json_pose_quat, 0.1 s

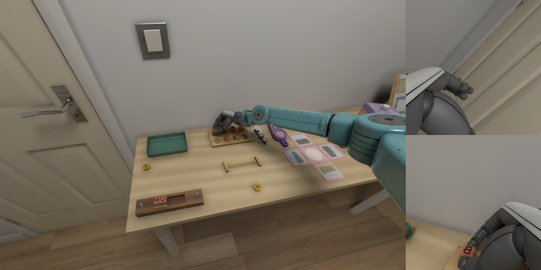R 656 -169 30, -1 64 -77, 100 1 0, 4, tips 15 33 124, 16 61 125, 6 44 70. L 376 425 544, 99 -7 -10, -6 -99 10, 96, tips 15 12 123, 21 -106 124, 4 -106 125. Base. Head -11 44. Camera 165 -16 503, 70 -14 -70, -20 -98 0
{"right": {"position": [0.656, -0.169, 0.030], "rotation": [0.241, -0.662, -0.669, -0.238], "gripper": 0.004, "thumb": [0.015, 0.033, 0.124], "index": [0.016, 0.061, 0.125], "middle": [0.006, 0.044, 0.070]}, "left": {"position": [0.376, 0.425, 0.544], "rotation": [0.057, 0.741, 0.013, 0.669], "gripper": 0.096, "thumb": [0.015, 0.012, 0.123], "index": [0.021, -0.106, 0.124], "middle": [0.004, -0.106, 0.125]}, "base": [0.000, 0.000, 0.000], "head": [-0.196, 0.776]}

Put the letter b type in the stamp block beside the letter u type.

{"right": {"position": [0.656, -0.169, 0.040], "gripper": 0.000, "thumb": [0.016, 0.049, 0.118], "index": [0.018, 0.047, 0.120], "middle": [0.006, 0.044, 0.067]}, "head": [-0.195, 0.776]}
